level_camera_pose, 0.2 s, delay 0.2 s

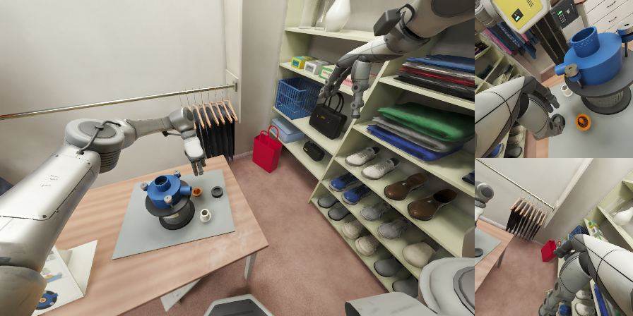R 260 173 398, 0 100 0, -13 0 99, 104, tips 9 -10 133, 25 112 135, 7 113 135, -11 113 131. L -188 530 495, 0 100 0, -50 0 86, 29, tips 15 -28 134, 25 -74 136, 6 -73 135, -11 -44 71. Base. Camera 700, 0 68 73, 100 0 0
R565543350500600500487500599104t500500500i500500500m500500500r500500500 L453632374500600500450500586029t500500500i500500500m500500500r500500500 B500500500

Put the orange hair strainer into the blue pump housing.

L451651371500600500447500585029t500500499
